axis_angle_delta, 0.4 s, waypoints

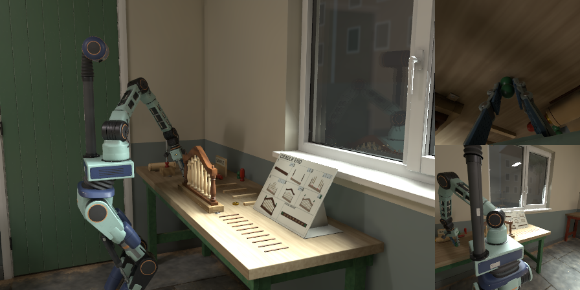R 479 242 34, 29 -17 -94, 49 87 -1, 28. Base. Camera -250 -2065 592, 37 92 -15, 93 -38 0

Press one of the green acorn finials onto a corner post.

position: -2.1 -6.6 14.5; rotation: 0.44 0.70 0.57 0.2; gripper: 0.0
base: 0.0 0.0 0.0
